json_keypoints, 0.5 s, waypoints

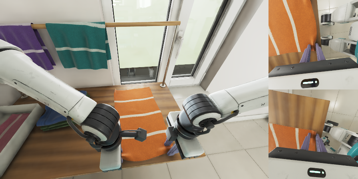R 300 -142 14, 1 5 -100, -99 -12 -1, 24. L 274 59 14, 2 -4 -100, -99 -12 -2, 23. Base. Head 0 42. Camera 153 0 467, 74 0 -67, 0 -100 0
{"right": {"points": [298.7, -147.6, 133.7, 321.5, -139.5, 14.1, 277.5, -144.9, 13.6]}, "left": {"points": [270.9, 63.5, 133.5, 252.5, 56.1, 13.2, 294.8, 61.3, 14.0]}, "base": [0.0, 0.0, 0.000], "head": [0.000, 0.734]}

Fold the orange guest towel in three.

{"right": {"points": [302.1, -148.2, 131.6, 319.7, -140.0, 12.0, 286.2, -144.1, 11.6]}, "left": {"points": [273.4, 65.0, 131.5, 259.9, 56.8, 11.4, 293.2, 60.9, 12.0]}, "base": [0.1, 0.0, 0.000], "head": [-0.002, 0.733]}
